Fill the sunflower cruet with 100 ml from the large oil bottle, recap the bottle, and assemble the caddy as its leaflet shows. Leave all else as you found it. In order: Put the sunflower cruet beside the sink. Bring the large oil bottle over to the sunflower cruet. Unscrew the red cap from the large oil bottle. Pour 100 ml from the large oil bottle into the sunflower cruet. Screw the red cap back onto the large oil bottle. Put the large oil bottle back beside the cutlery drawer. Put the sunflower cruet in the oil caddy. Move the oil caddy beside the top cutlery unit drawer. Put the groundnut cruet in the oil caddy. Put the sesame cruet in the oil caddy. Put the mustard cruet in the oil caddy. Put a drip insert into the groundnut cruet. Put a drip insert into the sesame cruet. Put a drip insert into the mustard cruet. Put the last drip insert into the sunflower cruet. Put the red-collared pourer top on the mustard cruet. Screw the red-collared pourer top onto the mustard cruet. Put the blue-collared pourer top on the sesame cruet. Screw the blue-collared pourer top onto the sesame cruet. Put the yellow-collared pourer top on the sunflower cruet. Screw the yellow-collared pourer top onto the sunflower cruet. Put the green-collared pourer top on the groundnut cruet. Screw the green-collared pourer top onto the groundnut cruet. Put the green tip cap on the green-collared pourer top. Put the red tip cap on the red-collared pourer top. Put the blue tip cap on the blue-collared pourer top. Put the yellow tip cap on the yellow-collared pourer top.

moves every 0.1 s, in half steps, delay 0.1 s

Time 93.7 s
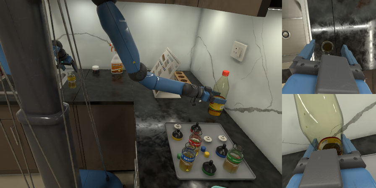C529 R624624471598520497497500400077e497579451 L376620549510586549598500480090e354587444

hold
hold
R500498500
hold
hold
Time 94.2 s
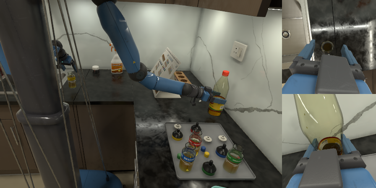C529 R624624472598520497497500400077e497579451 L376620549510586549598500480090e354587444

hold
hold
hold
hold
hold
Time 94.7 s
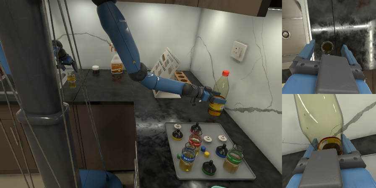C529 R624624472598520497497500400077e497579451 L376621549510586549598500480090e354587444

hold
R500506500500498500500
R502512501
R500512500
R500510500
